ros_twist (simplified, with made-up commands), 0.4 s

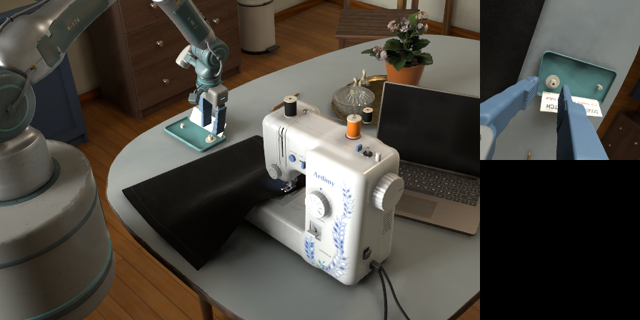R 658 131 811, 2 20 -98, 10 97 20, 37. Base. Camera -312 -979 1683, 58 59 -57, 68 -73 -7

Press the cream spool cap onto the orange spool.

twist: {linear: {x: 0.001, y: -0.006, z: -0.001}, angular: {x: 0.00, y: 0.00, z: 0.00}}
gripper: {position: 0.037}
cmd_vel: {linear: {x: 0.000, y: 0.000}, angular: {z: 0.000}}
